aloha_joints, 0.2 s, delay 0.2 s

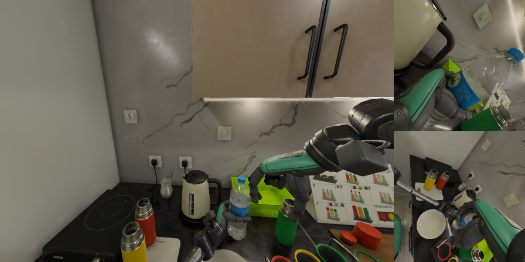R joints 83 64 -49 128 96 -83 18, 366 -132 373, 1 -1 -100, 68 74 0, 55, tips 15 12 124, 23 82 126, 6 82 126, -10 41 66, -21 39 59. L joints 30 -3 -35 61 -38 7 141, 608 -139 127, 26 -97 0, -97 -26 0, 84, tips 15 2 124, 21 -106 124, 4 -88 125, -12 -88 122, -27 -97 106. Torso joints 347. Base. Head 6 11. Camera 110 10 596, 97 10 -23, 10 -100 0
[0.524, -0.054, -0.617, 1.056, -0.662, 0.130, 2.463, 0.88, 0.015, 0.002, 0.124, 0.021, -0.106, 0.124, 0.004, -0.088, 0.125, -0.012, -0.088, 0.122, -0.027, -0.097, 0.106, 1.454, 1.111, -0.862, 2.240, 1.674, -1.443, 0.311, 0.57, 0.015, 0.012, 0.124, 0.023, 0.082, 0.126, 0.006, 0.082, 0.126, -0.010, 0.041, 0.066, -0.021, 0.039, 0.059, 0.347, 0.000, 0.000, 0.000, 0.099, 0.200]

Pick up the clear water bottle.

[0.540, -0.058, -0.640, 1.033, -0.514, 0.128, 2.332, 0.83, 0.014, 0.001, 0.124, 0.021, -0.106, 0.124, 0.004, -0.080, 0.125, -0.012, -0.080, 0.122, -0.027, -0.099, 0.105, 1.451, 1.112, -0.863, 2.240, 1.673, -1.441, 0.309, 0.58, 0.015, 0.011, 0.124, 0.023, 0.082, 0.126, 0.006, 0.082, 0.126, -0.010, 0.041, 0.066, -0.021, 0.039, 0.059, 0.348, 0.000, 0.000, 0.000, 0.100, 0.200]
